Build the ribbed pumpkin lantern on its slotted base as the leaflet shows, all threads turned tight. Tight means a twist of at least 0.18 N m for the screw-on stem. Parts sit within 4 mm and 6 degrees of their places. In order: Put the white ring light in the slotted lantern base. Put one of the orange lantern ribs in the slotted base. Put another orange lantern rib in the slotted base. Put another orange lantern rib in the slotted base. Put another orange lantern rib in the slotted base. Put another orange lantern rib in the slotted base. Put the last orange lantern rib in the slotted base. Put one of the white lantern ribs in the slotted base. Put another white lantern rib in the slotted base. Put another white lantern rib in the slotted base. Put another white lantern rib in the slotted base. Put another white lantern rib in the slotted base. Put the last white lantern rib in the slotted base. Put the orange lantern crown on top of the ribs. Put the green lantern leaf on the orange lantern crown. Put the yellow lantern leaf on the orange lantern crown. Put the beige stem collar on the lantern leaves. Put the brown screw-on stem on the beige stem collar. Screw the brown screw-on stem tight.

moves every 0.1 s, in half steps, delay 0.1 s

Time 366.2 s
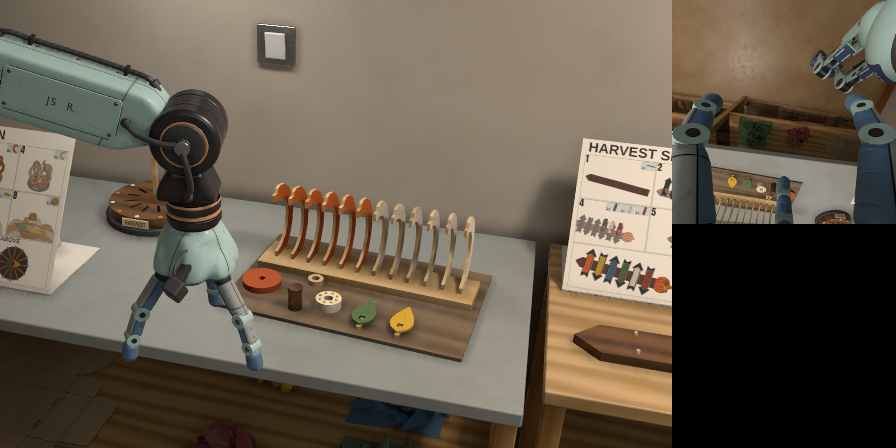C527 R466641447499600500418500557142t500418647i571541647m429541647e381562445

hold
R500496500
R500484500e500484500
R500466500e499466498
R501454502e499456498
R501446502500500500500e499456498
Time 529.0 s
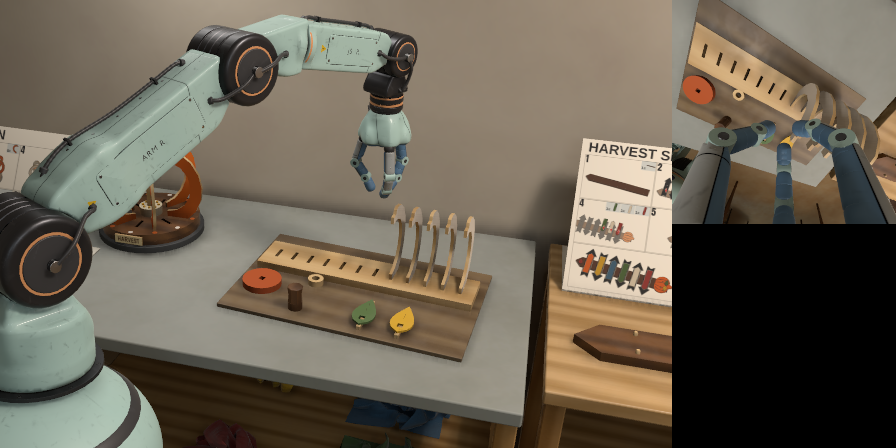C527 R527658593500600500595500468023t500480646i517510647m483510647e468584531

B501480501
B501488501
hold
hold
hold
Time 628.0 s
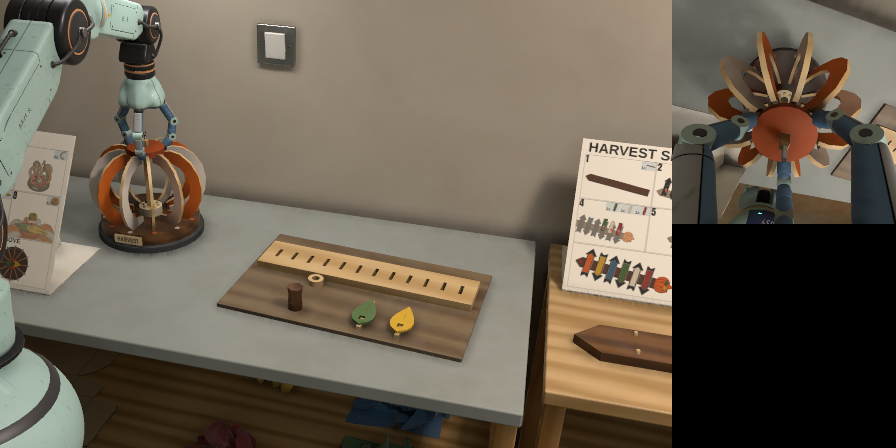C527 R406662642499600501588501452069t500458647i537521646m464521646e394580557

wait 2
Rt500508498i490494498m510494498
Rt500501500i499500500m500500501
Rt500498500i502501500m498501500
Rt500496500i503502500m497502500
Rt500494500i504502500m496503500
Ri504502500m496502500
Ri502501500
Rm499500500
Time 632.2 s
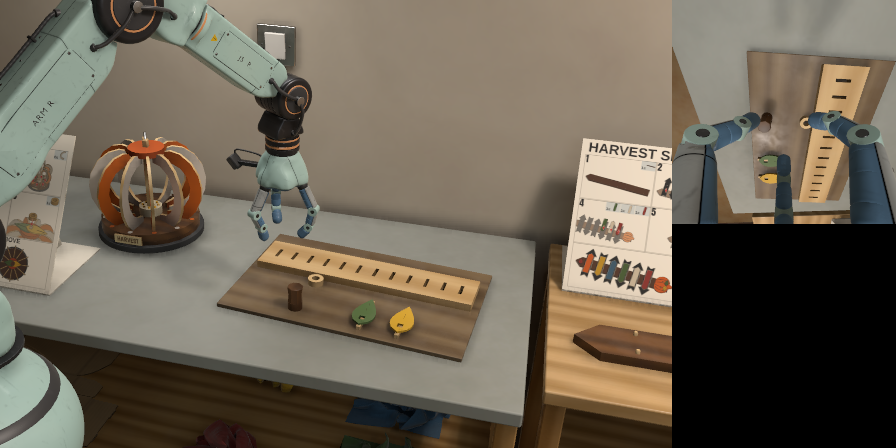C527 R483674576499600501569501572062t500461647i534520647m466519647e428563527

R588532441499468496500
R588534441499468496500
R587534443500468498500
R583536444500470498500
R570540452500474498500
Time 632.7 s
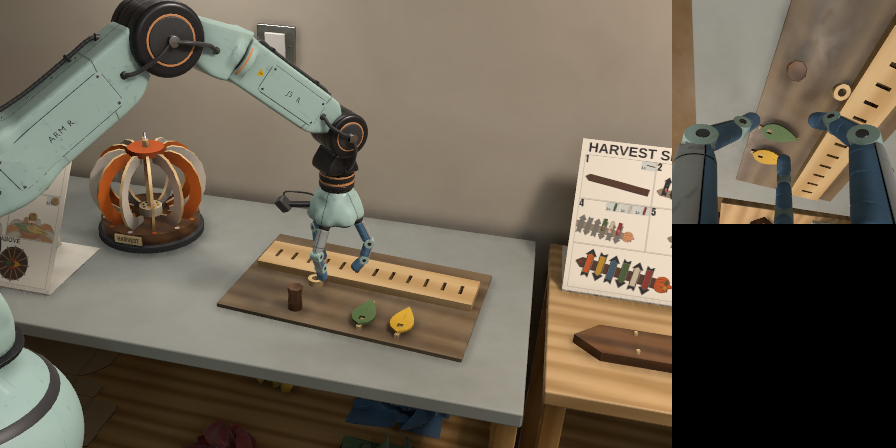C527 R507683560499600500545500590062t500461647i534520647m466519647e443572522

R556542463500480498500
R536538477500488498500
R516530489500494498500
R503520495
R500510500
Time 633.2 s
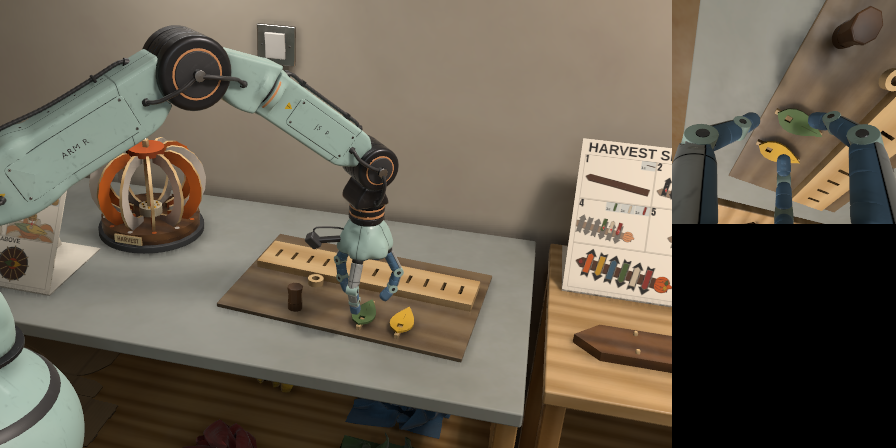C527 R517693552500600500532500595062t500461647i534520647m466519647e452582519

hold
R500504500
hold
R500502500
hold
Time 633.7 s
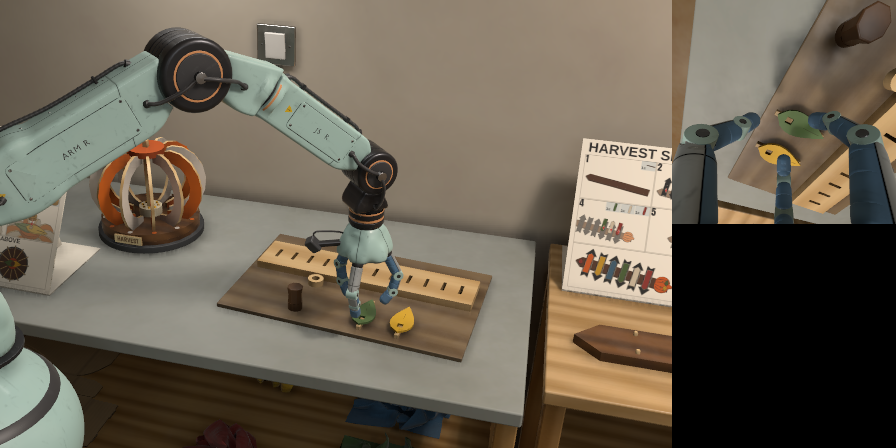C527 R517694552500600500532500595062t500461647i534520647m466519647e452583519

hold
R498516502
R499532504
R501538504
R500536502
R500532500500500500500
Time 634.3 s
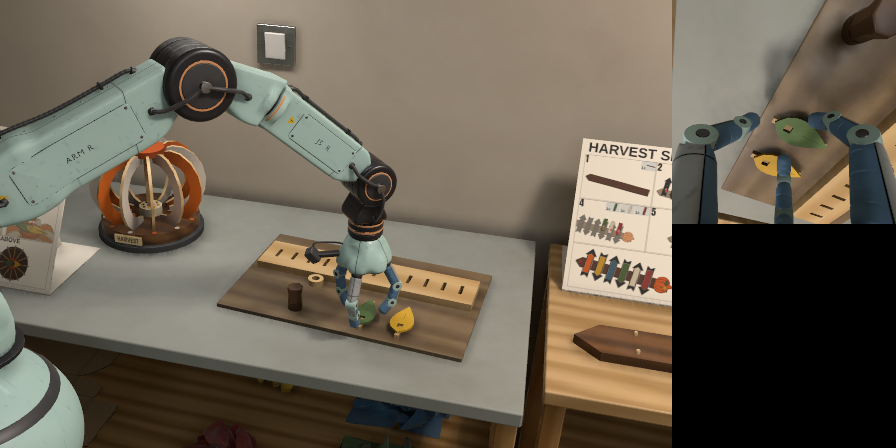C527 R517700553500600500532500595062t500461647i534520647m466519647e454586520

R500526500
R500514500
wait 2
Rm504498501
Ri496497501
Ri496498502
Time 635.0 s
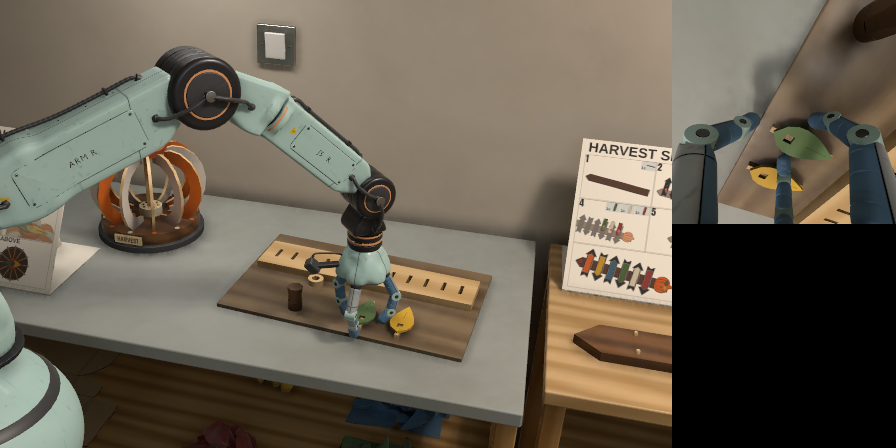C527 R517705553500600500532500595062t500461647i534520647m467519647e455590521

Ri497498501m504498501
Rm504498502
Rm504498501
Rm504498501
Rm504498501
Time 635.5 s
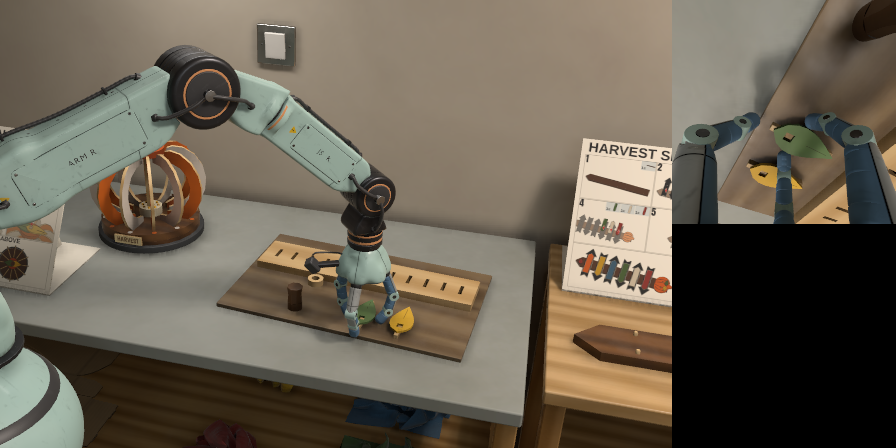C527 R517704553501600500532499595056t500461647i531518648m472517649e455589521

Rm503497501
Rm503497501
Rm503497501
Rm503496501
Rm504496501
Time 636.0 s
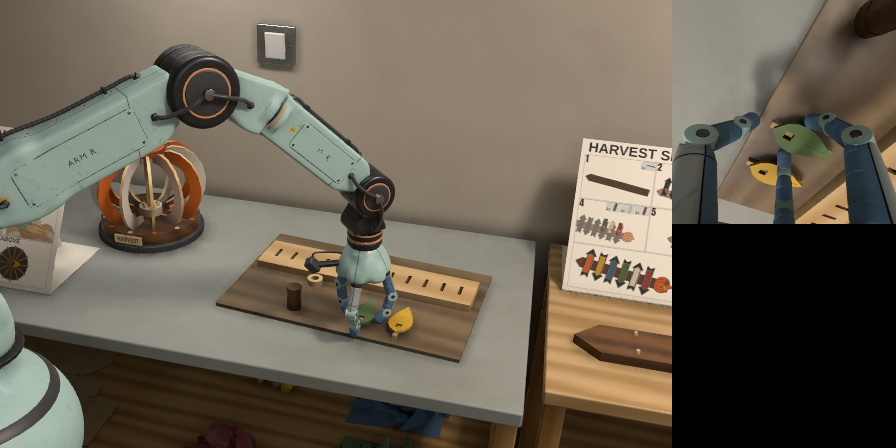C527 R518704553501600500532499595054t500461647i531518648m474515650e455589521

R498506498i498499501
R498500498i497499501
R498492498i496498501m502498500
R500482500i496498500
R500476500m502500500
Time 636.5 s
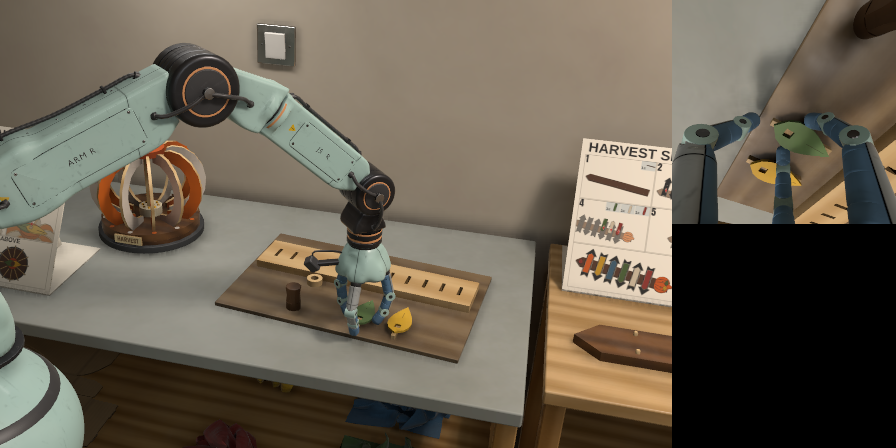C527 R517703553500600500532500595052t500461647i531517649m475512651e454588521

R500484500i498499499
R500494500
Rm503499500
hold
R498496500
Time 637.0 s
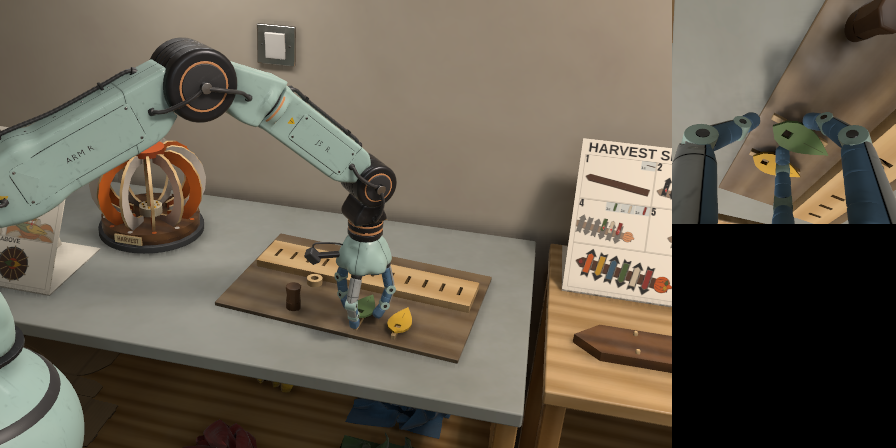C527 R517700553500600500532500595052t500461647i530516649m475512652e454587520

R491484506500496500500
R481468516500490500500
R459458532500480500500
R440452546500472502500
R427452555500466502500
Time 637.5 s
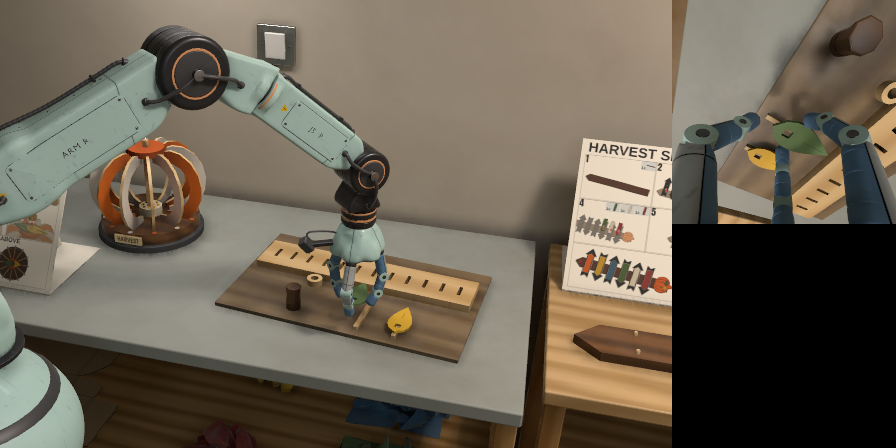C527 R513694556500600500524500597051t500461647i530516649m475512652e450581522

R424454559502464502500
R424458559502464502500
R424458559500464502500
R424458559500464502500
R424460559502464502500
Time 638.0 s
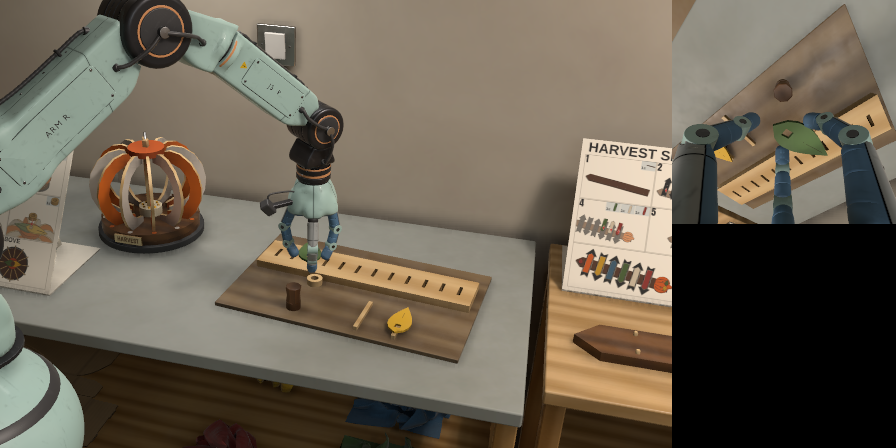C527 R492681572499600501491499600051t500461647i530516649m475512652e436569527

R422462560502464502500
R422460562502464502500
R422460562502464502500
R424462559502464502500
R424462559502464502500
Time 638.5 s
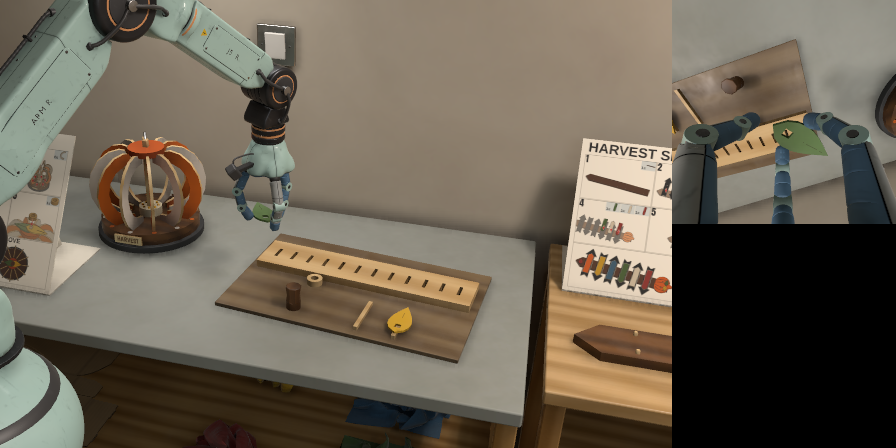C527 R471670589498600503458497591051t500461647i530516649m475512652e423563531

R422464560502464500500
R420462562502464500500
R420462562502464502500
R424464561502466502500
R424466561504466499500
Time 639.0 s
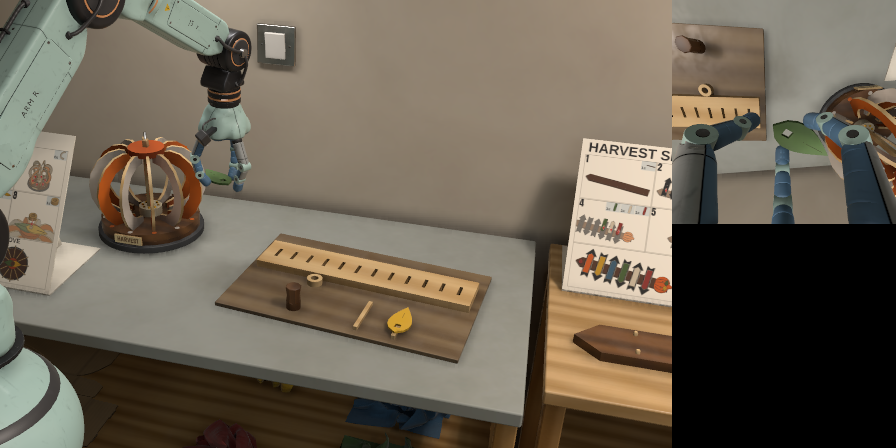C527 R450660606497600503430495571051t500461647i530516649m475512652e412560535

R420466564504464499500
R422468562502464500500
R422470564502466500500
R422472564502468500500
R424476563502468500500
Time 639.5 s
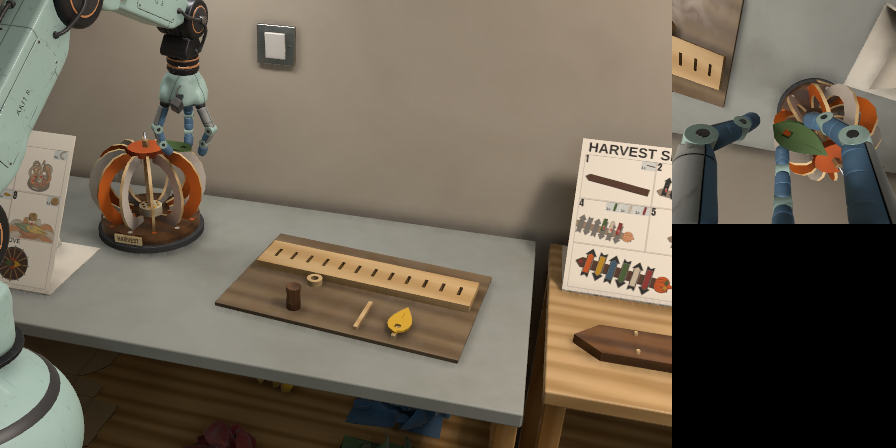C527 R428651623497600504410495544051t500461647i530516649m475512652e403563542

R426482563504470499500
R435488555504474499500
R446494547502478500500
R462502534500484500500
R479510520500490500500
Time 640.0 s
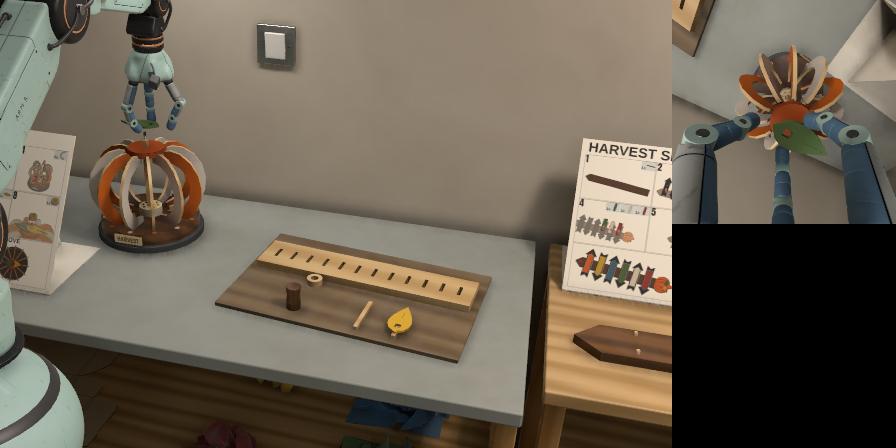C527 R410646639496600505402496519051t500461647i530516649m475512652e396571551

R491510508502496500500
R498508500
R500506500
R500506500
hold
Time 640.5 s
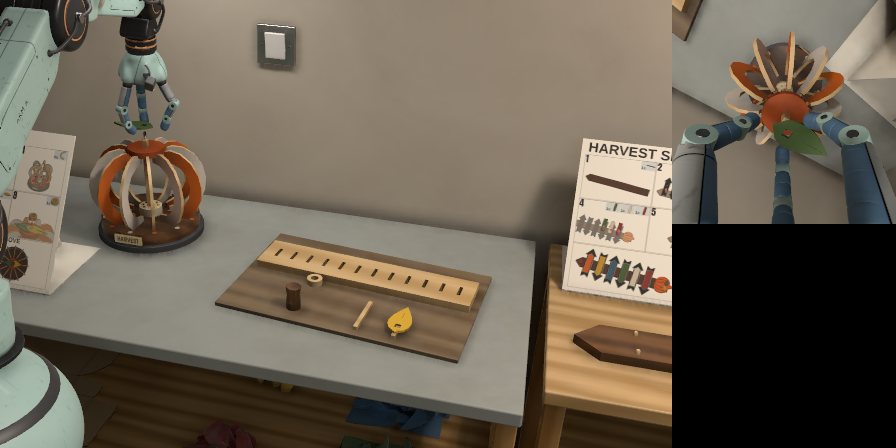C527 R407648641497600505401496515051t500461647i530516649m475512652e395574553

R500502500
hold
hold
hold
R501510504502500500500
R499518506504498499500
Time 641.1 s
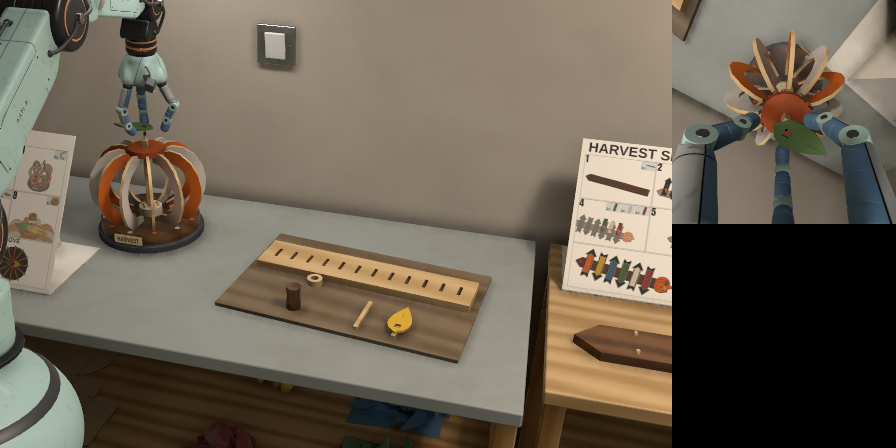C527 R407649642497600506401496515051t500461647i530516649m475512652e395574553

R499522504
R500522502502500500500
R500514500
hold
hold
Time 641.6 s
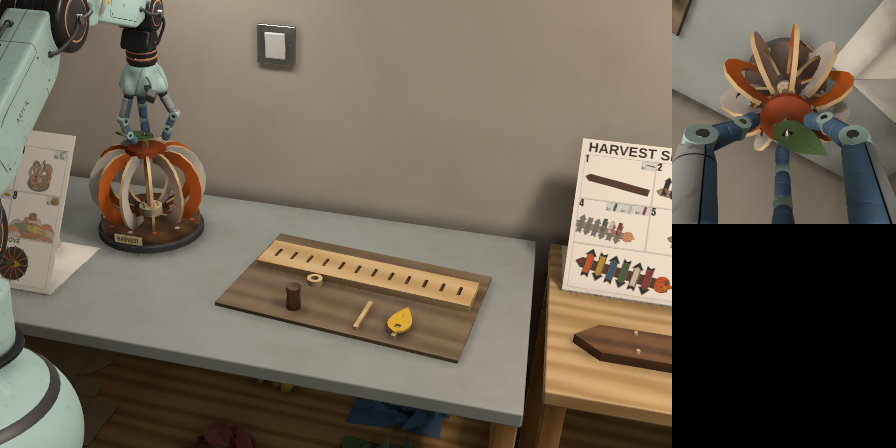C527 R407654642497600508401496514051t500461647i530516649m475512652e395575553

hold
hold
hold
R498500500
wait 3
R500502500
R500508500
R500516500
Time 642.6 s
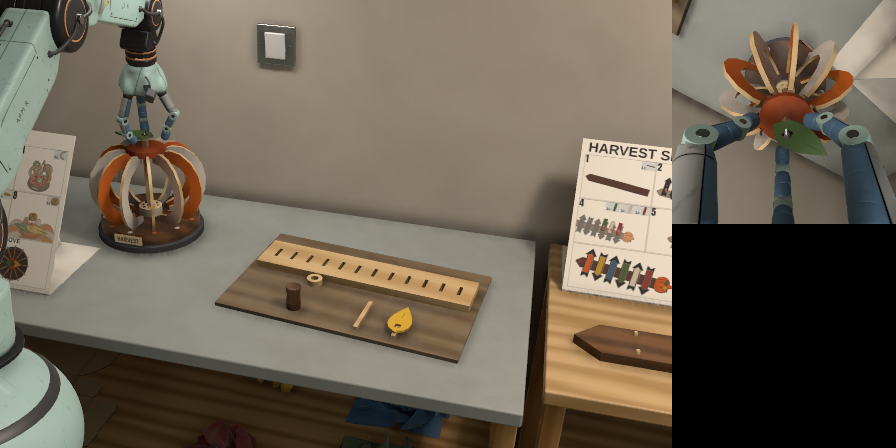C527 R407654642497600508401496514051t500461647i530516649m475512652e394574553

R500518500
R500518500
hold
R500504500
Rm503499500
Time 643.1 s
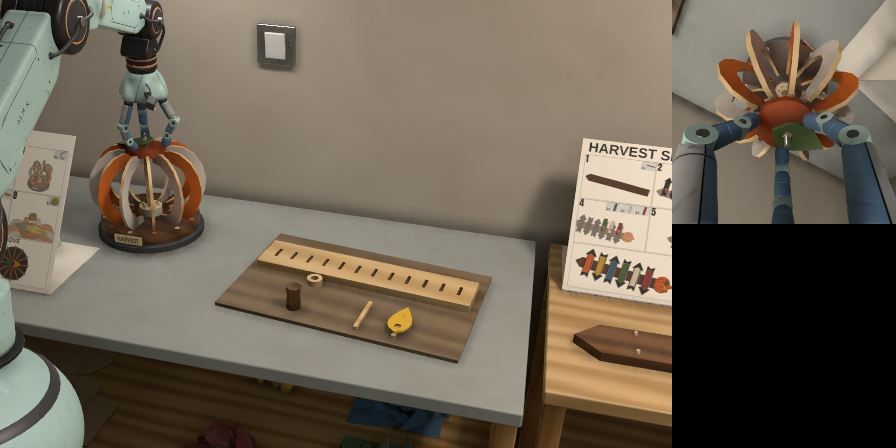C527 R407658642497600507401496514051t500461647i530516648m475511652e395575554

Rm503498500
Ri499500500
hold
Rm504498500
hold
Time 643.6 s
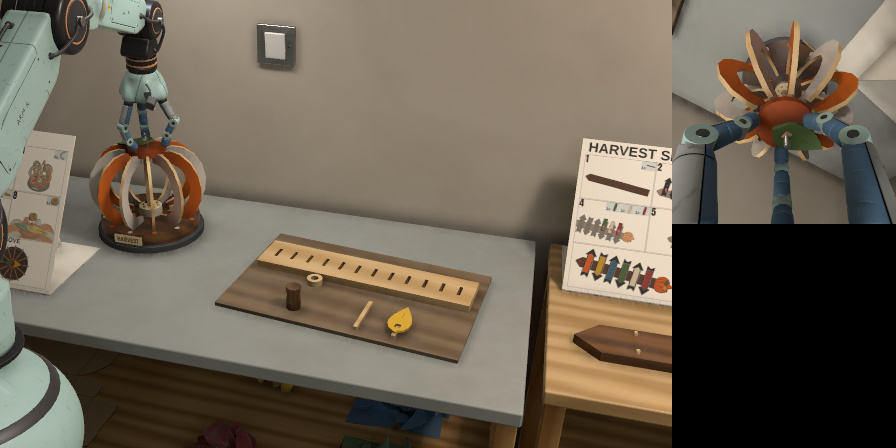C527 R407658642497600508401496514051t500461647i530516648m475510653e395575554

Rm503498500
Ri499500500m501500500
Rt500499500i501501500m498501499
Rt500496500i503502500m496502499
Rt500494500i505503500m495503499
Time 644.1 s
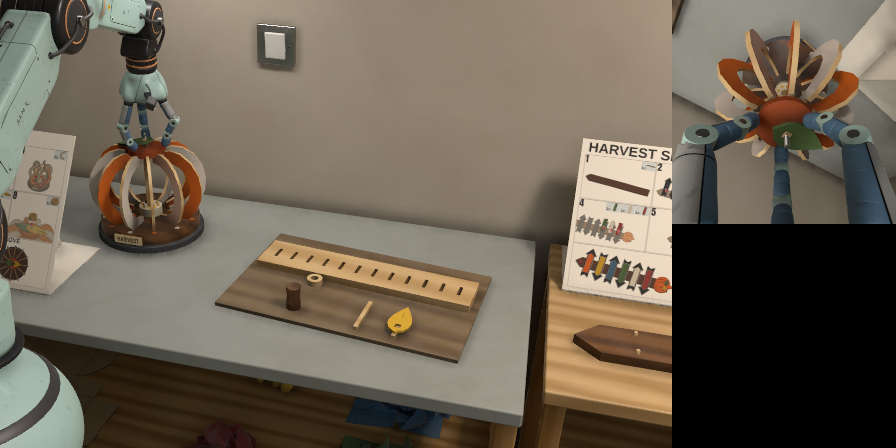C527 R407658642497600508401496514051t500460647i530516648m475510653e395575554

Rt500493500i508505499m488509495
Rt500498500i507505499m487511495
Rt500503500i506505499m493508496
Ri506505499m496504498
Rm500501499
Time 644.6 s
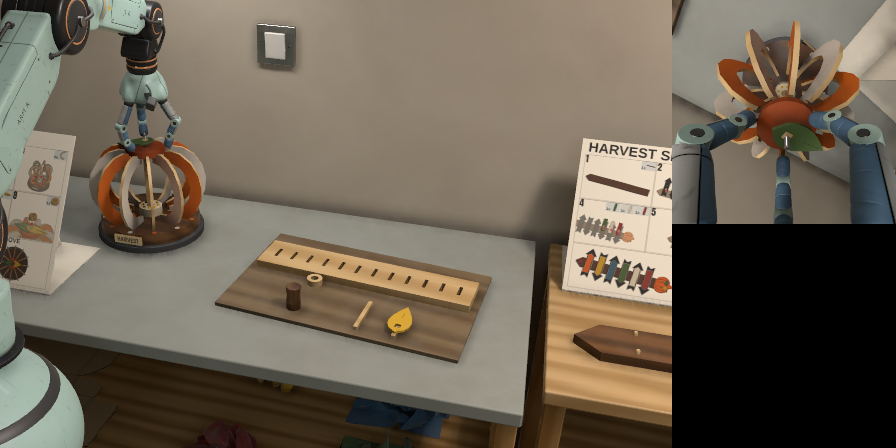C527 R407658642497600507401496514069t500456647i536520646m463521647e395576554

Ri501501500
Ri498499501m501500500
Ri497498501
hold
hold
R500484500
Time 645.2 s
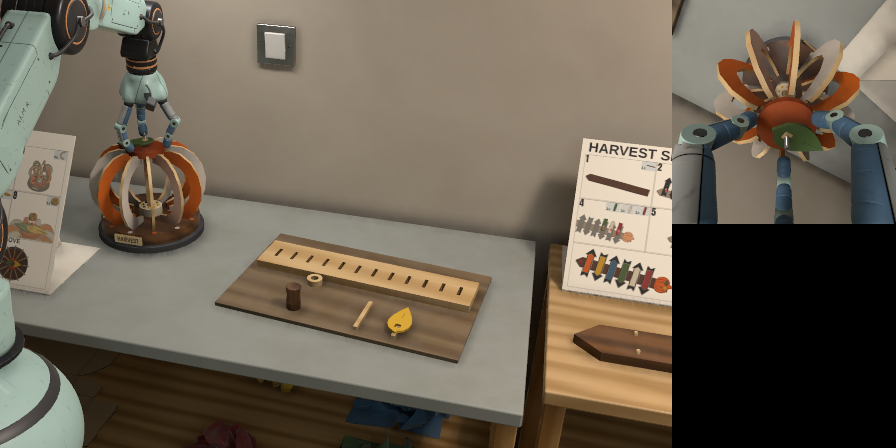C527 R407658642497600508401496514068t500458647i537521647m463521647e395575554

R502470500
R507468495500502500500
R518476486498508500500
R540488472498516500500
R561502458498524502500
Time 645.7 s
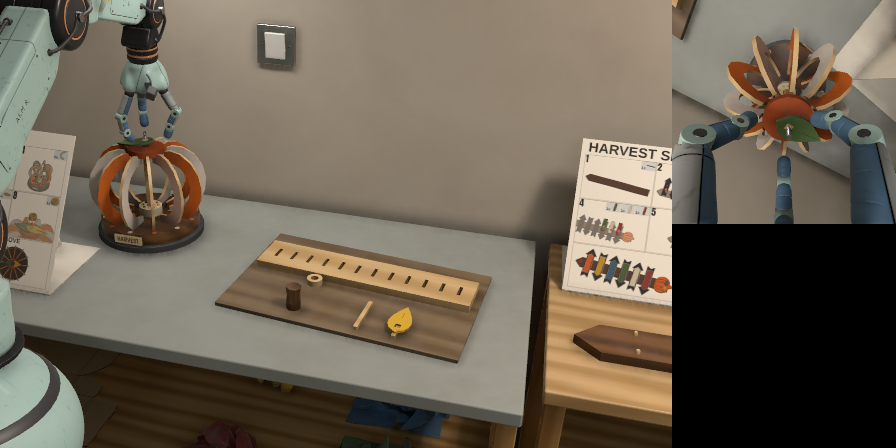C527 R408652641497600507402496517068t500458647i536521647m464521647e395573552

R575512445498530502500
R584518439498532500500
R586522437496534501500
R586526437496534503500
R584526439498532500500
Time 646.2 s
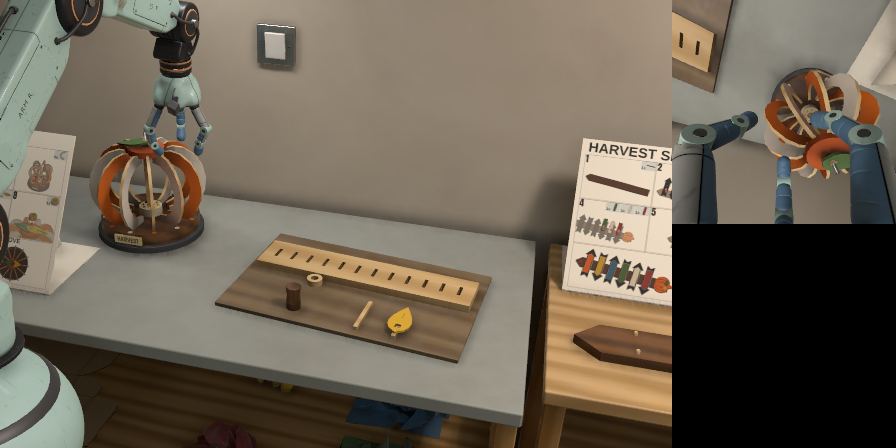C527 R429655626497600506410495543068t500458647i536521647m464521647e403565544

R584526437498532500500
R585524435496534501500
R586526437496534501500
R586526437498534500500
R584526437498534500500
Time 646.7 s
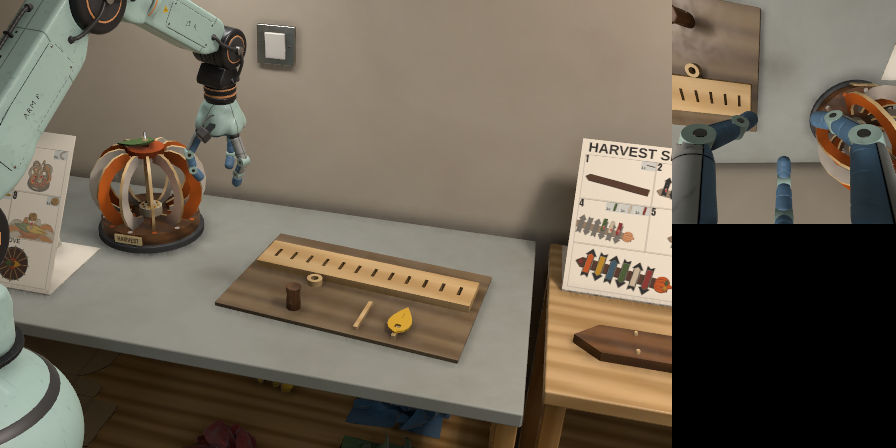C527 R452662609498600505428495569068t500458647i536521647m464521647e414563537

R584524437496532501500
R586526437496532501500
R586526437498534498500
R586524437498534498500
R584524437498532500500
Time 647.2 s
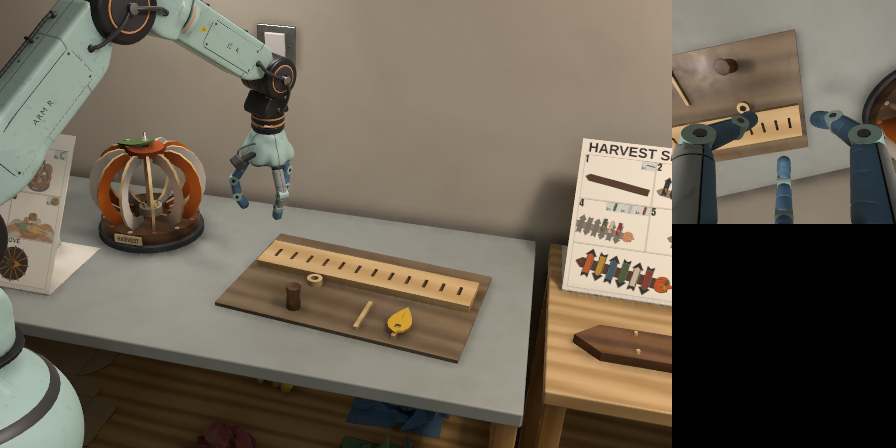C527 R475669591498600504453496588068t500458647i536521647m464521647e425565532

R586524437498534500500
R584524437498534498500
R586524437498534498500
R584524437498532500500
R586524437498534500500
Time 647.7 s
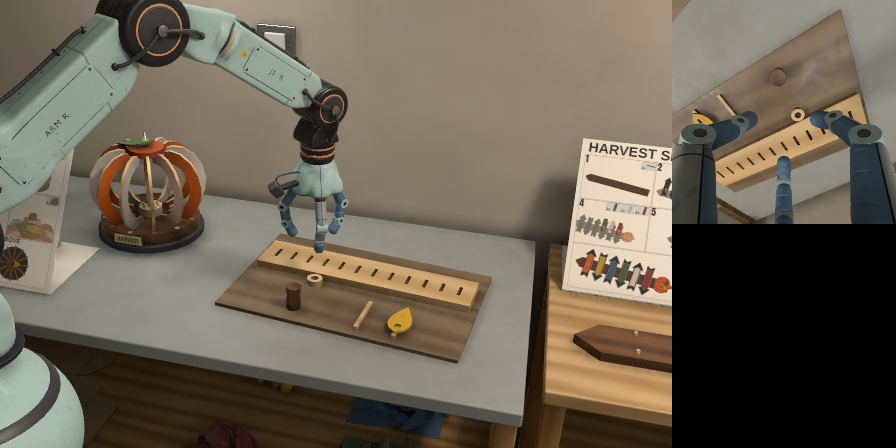C527 R498676574499600502483498599068t500458647i536521647m464521647e438571526

R584526437498534498500
R584526437498532498500
R582528438498532498500
R582530440500532498500
R570534450500528498500
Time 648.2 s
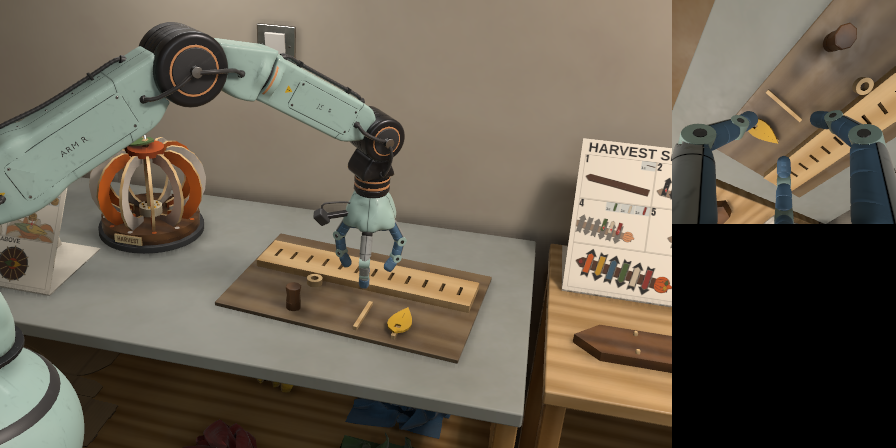C527 R521683557499600501515500599068t500458647i536521647m464521647e452583520

R555536459498522498500
R534534475498514498500
R518530486
R506520497
R502510500
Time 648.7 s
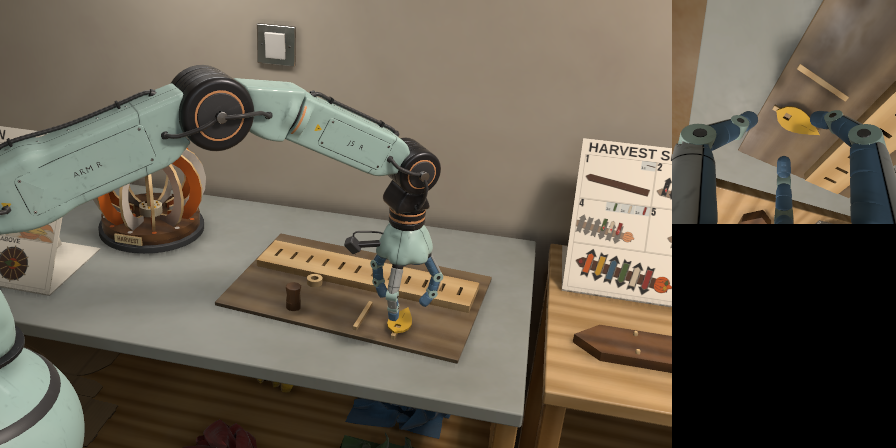C527 R534692547500600500532500595068t500458647i536521647m464521647e460595516

hold
R498504500500502500500
hold
hold
hold
